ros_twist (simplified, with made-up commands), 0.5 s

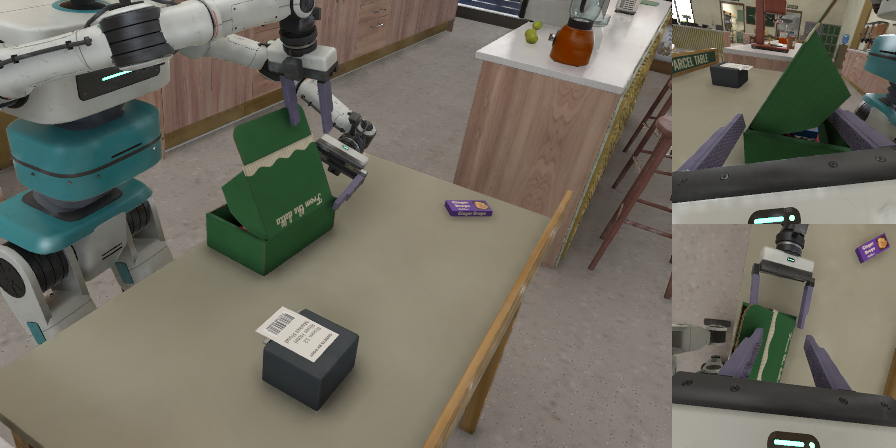R 432 219 1089, 8 27 -96, 100 -3 7, 66. L 432 249 921, -2 -99 -17, -97 -2 26, 128. Base. Camera 919 -759 1543, -32 78 -54, 89 44 10

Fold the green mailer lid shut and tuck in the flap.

right_twist: {linear: {x: 0.000, y: 0.000, z: 0.000}, angular: {x: 0.00, y: 0.00, z: 0.00}}
right_gripper: {position: 0.066}
left_twist: {linear: {x: -0.021, y: 0.009, z: 0.037}, angular: {x: 0.01, y: -0.55, z: -0.13}}
left_gripper: {position: 0.128}
cmd_vel: {linear: {x: 0.000, y: 0.000}, angular: {z: 0.000}}
